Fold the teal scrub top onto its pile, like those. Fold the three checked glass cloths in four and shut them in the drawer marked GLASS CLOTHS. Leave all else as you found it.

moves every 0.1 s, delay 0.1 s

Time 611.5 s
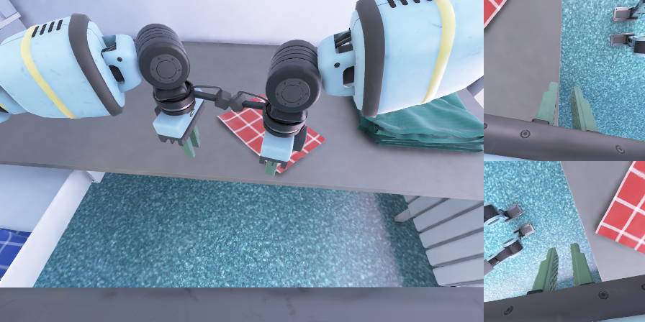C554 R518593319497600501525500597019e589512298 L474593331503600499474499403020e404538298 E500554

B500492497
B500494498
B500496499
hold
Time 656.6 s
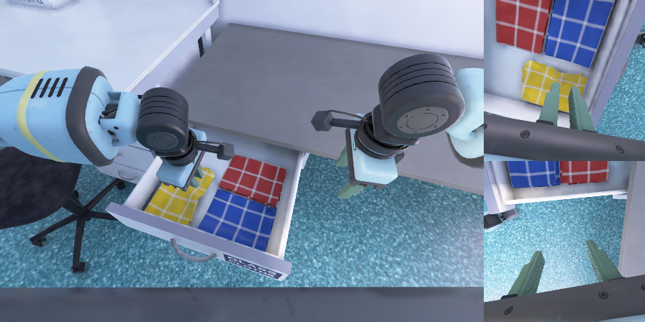C554 R553591310502600509518490598060e625538280 L476606318504599512468512406010e399540296 E500554

hold
hold
L495502484
L491503468500500499503
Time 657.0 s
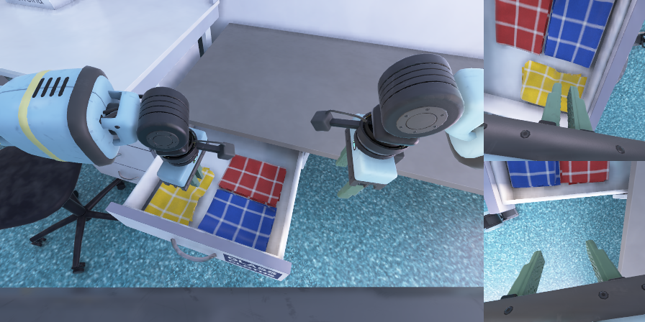C554 R553591310502600509518490598060e625538280 L475606316503599511468512406010e398541295 E500554

L490505463e485501491
L491507466500501500495
L492509470
L492511472500500500494
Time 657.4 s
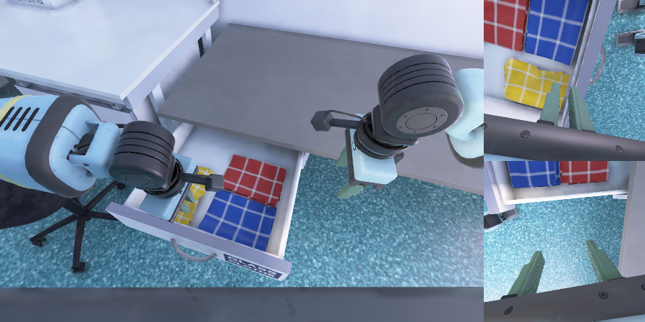C554 R553591310502600510518490598060e625538280 L471609302504599512467513406007e394541292 E500554

L493512475
R500500500 L494514477
L496516481500500500500
L497518484
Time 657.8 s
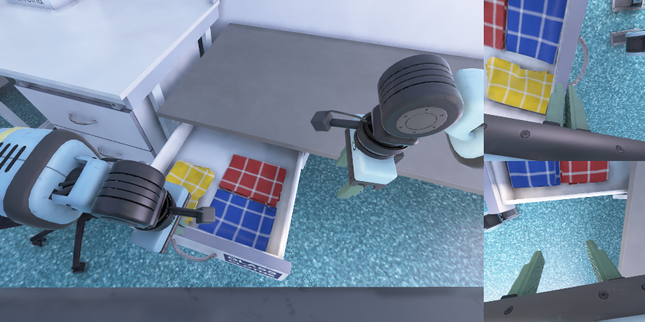C554 R553591310502600510518490598060e625538280 L468615291504599513468513406005e390547289 E500554

L497523486501500499500
L498528488e500517496
L499529491
L499527495501500500500
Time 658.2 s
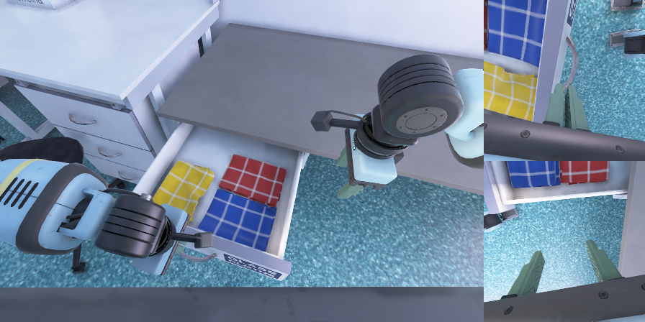C554 R553591310502600510518490598060e625538280 L467627286505599513468514406005e390555288 E500554

L500524499
L501521501
L501518504501501500500
L502515506
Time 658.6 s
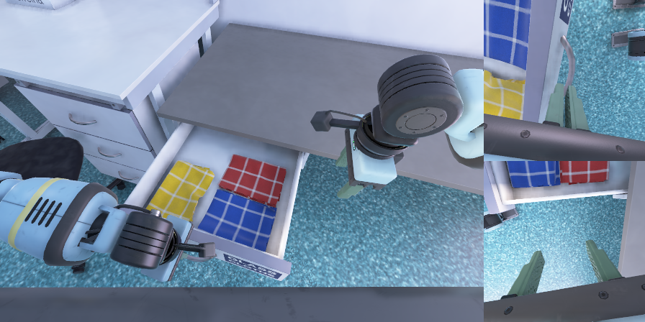C554 R553591310502600510518490598060e625538280 L467636286505599514468515407005e391560287 E500554

L502509504
hold
hold
hold
hold
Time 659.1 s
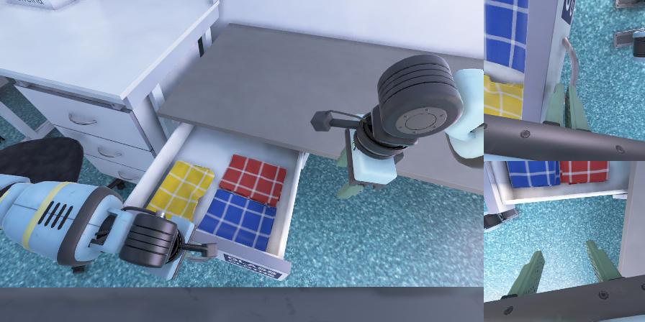C554 R553591310502600510518490598060e625538280 L468639287505599515467516407005e392562287 E500554

L500500503501499499500
L501499505
L501499506
L502499507501500500500
L503500508502500499500
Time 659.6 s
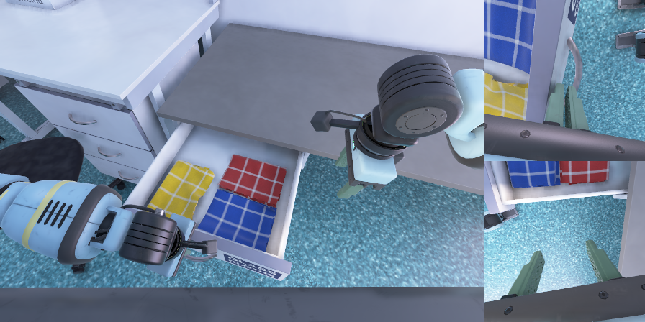C554 R553591310502600510518490598060e625538280 L468639289506599516468517407005e392562286 E500554

L505500511503500499500
L505500513503500499500
L506500514503500499500e504498504
L506500515503500499500e504497505
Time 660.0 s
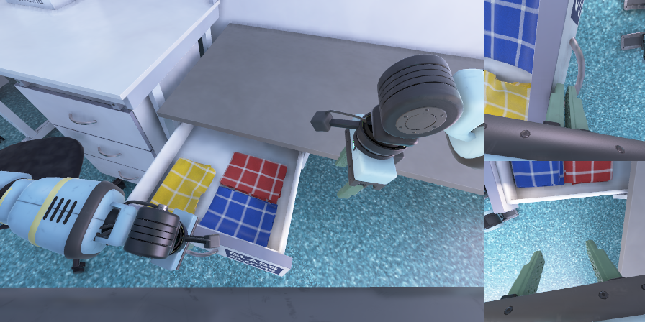C554 R553591310502600510518490598060e625538280 L469639293507598519469521407004e393561288 E500554

L507500516504501498500e504498504
L507500517504501498500
L508499518504500498500
L508499520504500498500
